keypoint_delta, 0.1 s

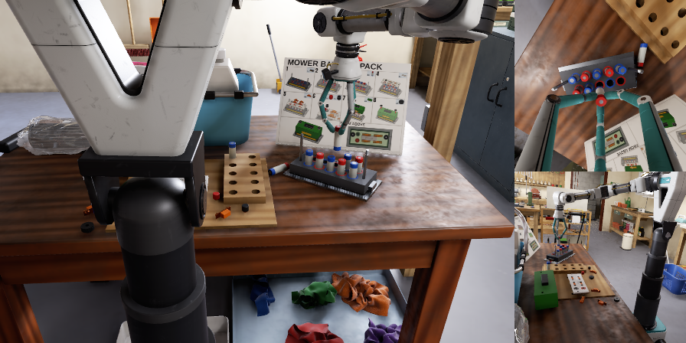R 229 443 1070, 0 100 -1, -25 1 97, 15, tips 0 -13 198, 12 8 199, -12 7 199. Base. Camera 596, 0 47 88, 100 0 0

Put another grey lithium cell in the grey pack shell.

R500540499501500506503499498t500516494i474485488m527487487 B500500500
